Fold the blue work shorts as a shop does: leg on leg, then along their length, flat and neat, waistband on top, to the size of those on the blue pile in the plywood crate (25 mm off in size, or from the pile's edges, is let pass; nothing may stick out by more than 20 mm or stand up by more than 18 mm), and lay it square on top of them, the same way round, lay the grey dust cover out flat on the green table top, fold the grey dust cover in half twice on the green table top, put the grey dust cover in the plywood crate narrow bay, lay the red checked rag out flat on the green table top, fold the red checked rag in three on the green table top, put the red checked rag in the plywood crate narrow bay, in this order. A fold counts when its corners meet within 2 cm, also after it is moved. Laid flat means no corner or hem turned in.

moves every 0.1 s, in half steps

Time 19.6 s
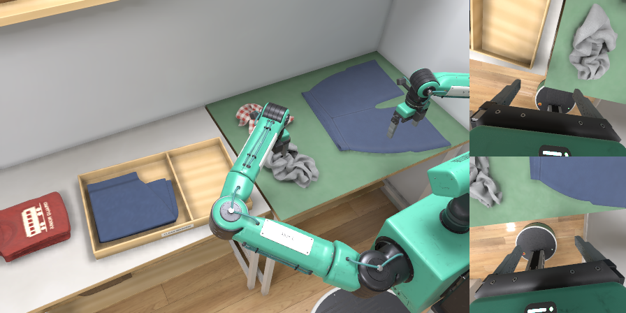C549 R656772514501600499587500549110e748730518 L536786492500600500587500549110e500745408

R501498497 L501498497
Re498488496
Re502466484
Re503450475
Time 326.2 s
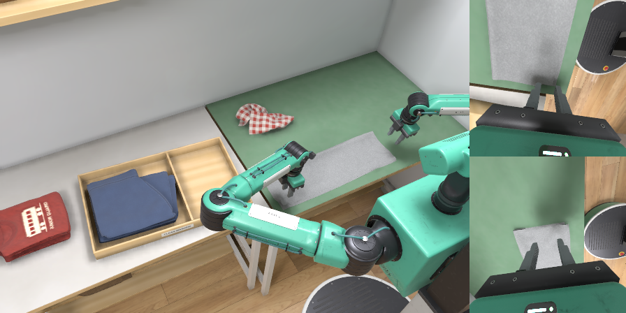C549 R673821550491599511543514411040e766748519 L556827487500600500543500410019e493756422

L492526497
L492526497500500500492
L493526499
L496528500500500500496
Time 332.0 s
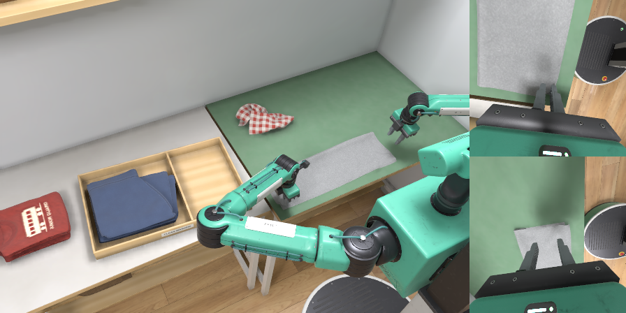C549 R673821549491599511543514411040e766749519 L557837485512599506544500410010e491764412

L495504493488500524496
L498508494492500518500
L498516494496500510495e508496525
L498522494498500505500
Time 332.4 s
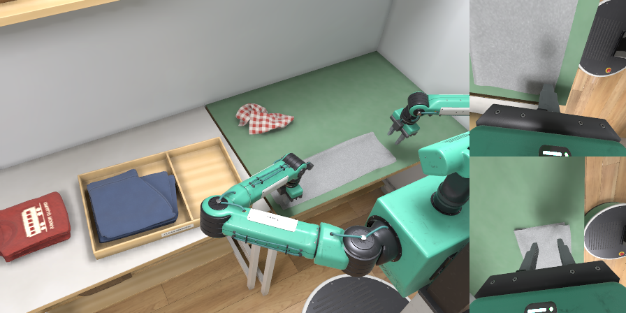C549 R673821550491599511543514411040e766748519 L556839485501600500544500410000e493763420

L498522496
L500520496
L501512497
hold
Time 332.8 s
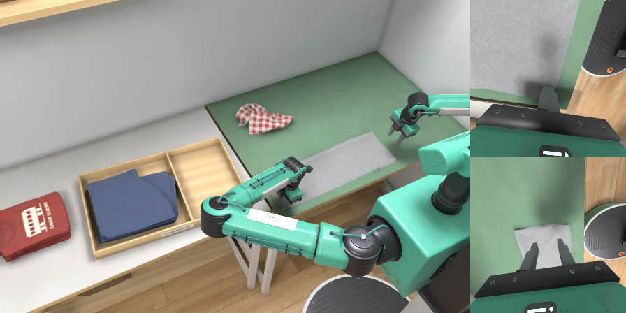C549 R673821549491599511543514411040e766748519 L556843484500600500544500410000e493764421

L499502498
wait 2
L503502501
L505502507
L509502511
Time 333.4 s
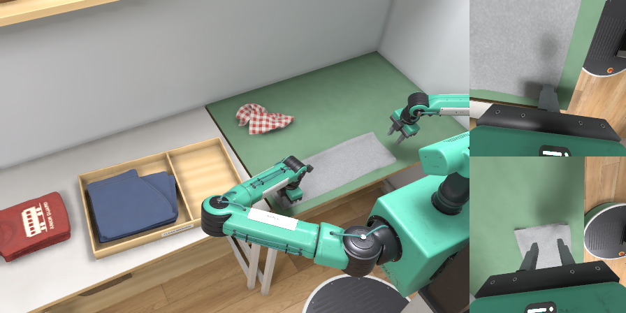C549 R673821549491599511543514411040e765748519 L557843485500600500544500410000e493764422

L512502514
L513502516
L513502516
L513502516
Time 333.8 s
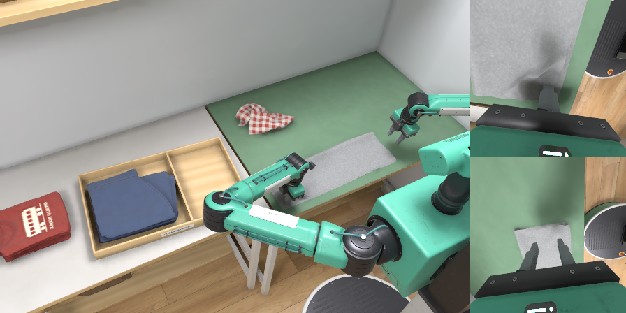C549 R673821549491599511543514411040e765748519 L559843489500600500544500410000e495765426

L512502514
L512502514
L513502516
L511502515
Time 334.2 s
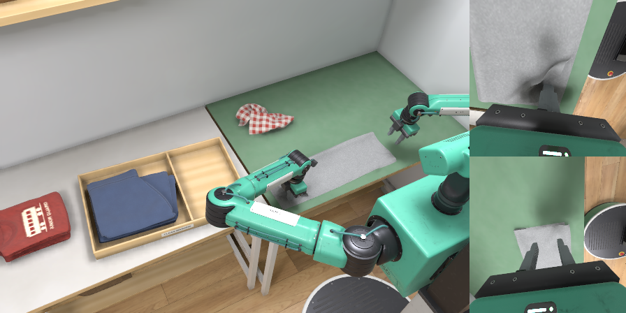C549 R673821549491599511543514411040e765748519 L562843492500600500544500410000e496765430

L510502513
L508502510
L505502507
L503502503
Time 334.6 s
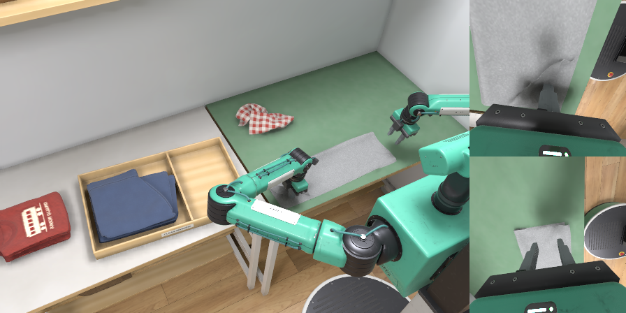C549 R673821549491599511543514411040e765748519 L563843494500600500544500410000e498766432

hold
hold
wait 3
L500492500
L502480499501500497510
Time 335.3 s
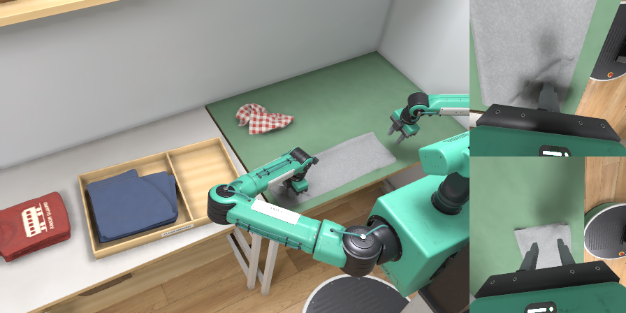C549 R673821549491599511543514411040e766748519 L563842494500600500544500410000e498765432

L502472499504500494508
L502474499506500489507
L504480500509500481500
L507488501512500476511
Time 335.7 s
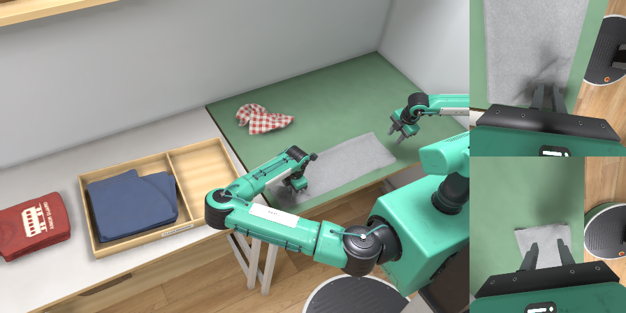C549 R673821550491599511543514411040e766748519 L564837495508600504544500410017e496765428

L505492502513500473500e484506457
L505492502513500473511e487508458
L508492503513500473500
L508494503513500473508
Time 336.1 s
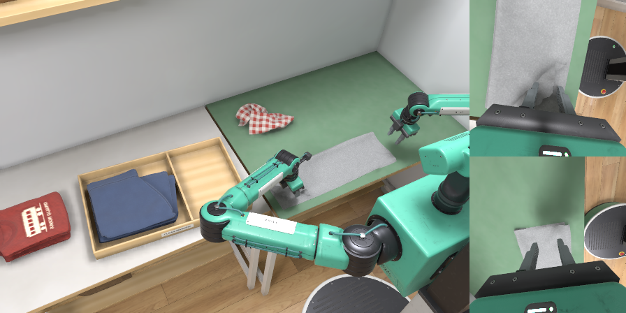C549 R673821549491599511543514411040e766748519 L565836496529595514544500410046e492767418

L505496502512500476500
L505496502509500481504
L505496502509500485500
L503496501506500489500
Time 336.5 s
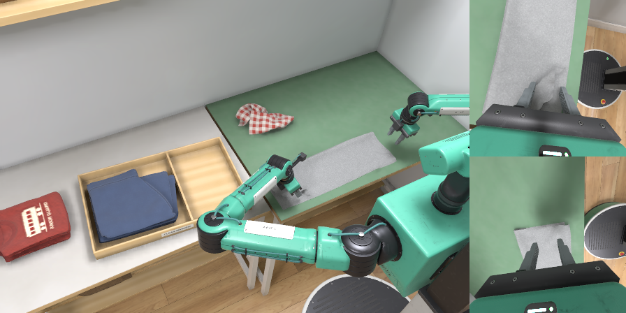C549 R673821549491599511543514411040e766748519 L566835497541589520544501410050e491770412

hold
hold
hold
L497496499498494501500
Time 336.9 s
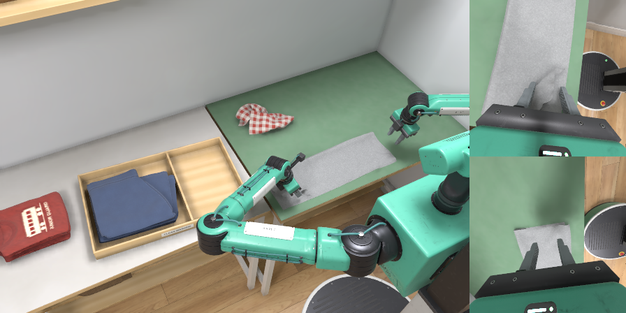C549 R673821550491599511543514411040e765748519 L566835497542588521544500410050e491770410

L491494499494486500500
L485490500490478502500
L479488502488470503497
L477488501486466504500
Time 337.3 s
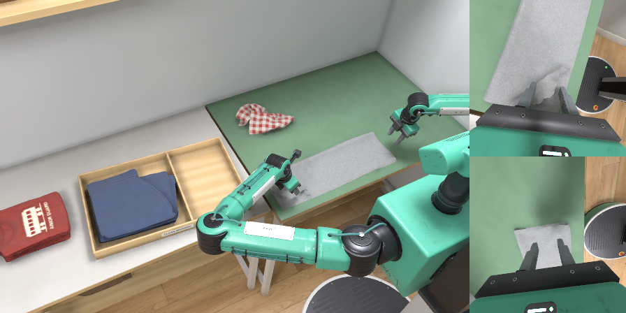C549 R673821549491599511543514411040e765748519 L563834497537590521559495420047e491769410

L477490501484466504500
L477490503484466504500
L481492501486466504500e499482509
L481492501486466504500e499482509
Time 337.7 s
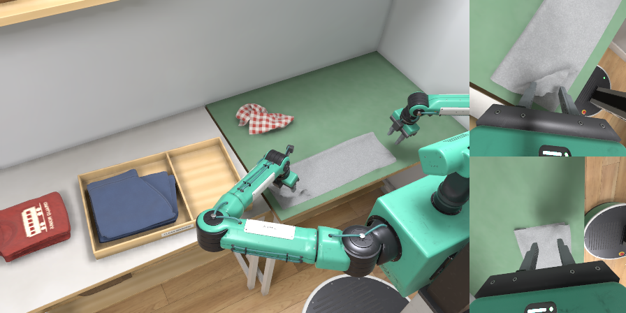C549 R673821549491599511543514411040e766748519 L558832498530593520577489438047e490766411

L483492501486466504497
L483494501484466504500
L484496498484466504497
L487496499486466502500
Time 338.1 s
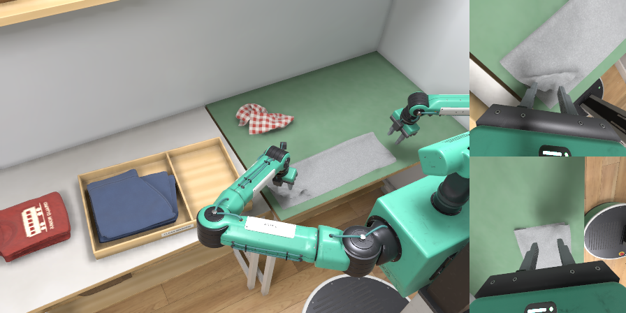C549 R673821549491599511543514411040e766748519 L555831498524596516589485457043e491764413

L488496498486466502500
L490498498486466504500
L490498498484466504497
L494498496484468504500
